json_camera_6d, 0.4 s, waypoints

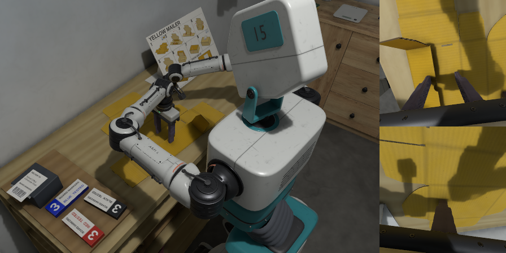R -179 -94 1524, -47 49 73, -66 35 -66, 0. L -106 36 1366, -4 69 72, -73 -51 45, 66. Base. Camera 1025, 0 -71 -70
{"right": {"position": [-0.179, -0.094, 1.524], "rotation": [0.584, 0.795, -0.162, -0.664, 0.353, -0.659], "gripper": 0.000}, "left": {"position": [-0.106, 0.036, 1.366], "rotation": [-0.682, 0.514, -0.521, -0.731, -0.513, 0.451], "gripper": 0.066}, "base": [0.000, 0.000, 0.000]}

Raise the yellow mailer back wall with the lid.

{"right": {"position": [-0.180, -0.091, 1.528], "rotation": [0.586, 0.793, -0.165, -0.664, 0.353, -0.660], "gripper": 0.000}, "left": {"position": [-0.083, 0.012, 1.309], "rotation": [-0.681, 0.520, -0.515, -0.731, -0.523, 0.438], "gripper": 0.066}, "base": [0.000, 0.000, 0.000]}
